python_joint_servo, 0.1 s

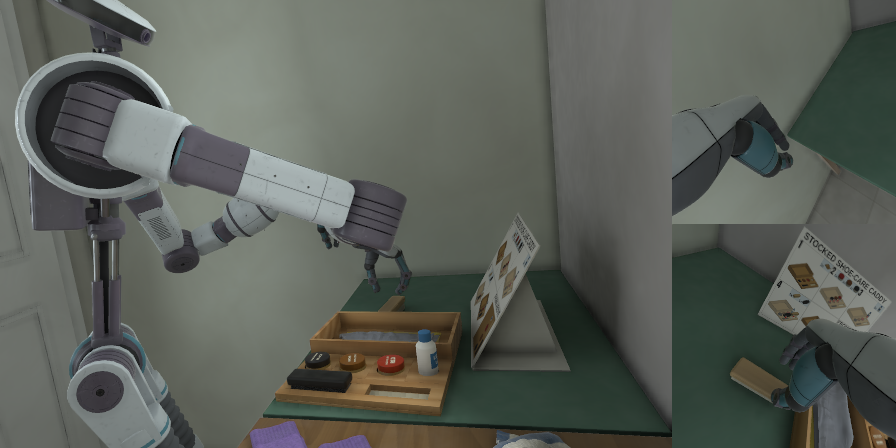R joints 72 16 -88 96 33 -107 121, 634 53 95, -1 0 -100, 71 -70 -1, 48, tips 21 24 153, 30 92 155, 6 92 155. L joints 20 43 -7 118 24 -88 39, 610 393 181, 0 0 -100, -95 -31 0, 0, tips 22 -44 153, 25 -72 155, 8 -54 93. Torso joints 560. Base. Camera 72 -1059 475, 36 92 -15, 92 -38 -13
right.servo_j([1.253, 0.280, -1.544, 1.669, 0.572, -1.870, 2.109])
right.gripper.move(0.048)
right.move_thumb(0.021, 0.024, 0.153)
right.move_index(0.030, 0.092, 0.155)
right.move_middle(0.006, 0.092, 0.155)
left.servo_j([0.355, 0.743, -0.127, 2.058, 0.425, -1.540, 0.683])
left.gripper.move(0.000)
left.move_thumb(0.022, -0.044, 0.153)
left.move_index(0.025, -0.072, 0.155)
left.move_middle(0.008, -0.054, 0.093)
torso.move(0.560)
base.move(0.000, 0.000, 0.000)

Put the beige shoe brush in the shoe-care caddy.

right.servo_j([1.231, 0.229, -1.545, 1.566, 0.554, -1.853, 2.152])
left.servo_j([0.356, 0.743, -0.127, 2.060, 0.426, -1.541, 0.684])
left.move_thumb(0.022, -0.044, 0.154)
